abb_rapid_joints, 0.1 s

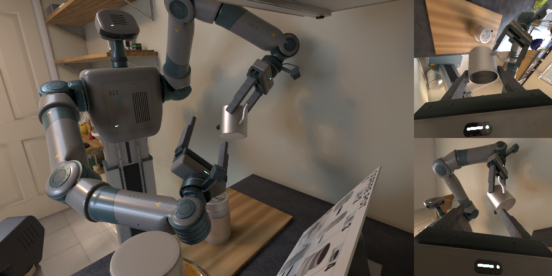R joints 64 4 -58 49 -16 101 144, 575 94 317, -70 61 38, 24 69 -68, 108. L joints 136 -15 134 104 60 100 146, 526 225 346, -14 -65 -74, 50 -69 52, 84. Torso joints 791. Camera 1102 -225 509, -82 49 -31, 52 85 -5
T_ROB_R: MoveAbsJ [63.5,4.3,-58.2,49.1,-16.0,100.5,144.3], vmax, fine, tool0;
T_ROB_R: g_MoveTo 108.0;
T_ROB_L: MoveAbsJ [135.7,-15.5,133.8,104.0,60.2,100.1,146.1], vmax, fine, tool0;
T_ROB_L: g_MoveTo 84.5;
Set_torso [790.8];

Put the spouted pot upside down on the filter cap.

T_ROB_R: MoveAbsJ [60.4,-0.8,-55.5,44.4,-10.1,101.0,145.0], vmax, fine, tool0;
T_ROB_L: MoveAbsJ [140.8,-15.2,136.2,108.6,64.8,100.8,139.8], vmax, fine, tool0;
T_ROB_L: g_MoveTo 74.5;
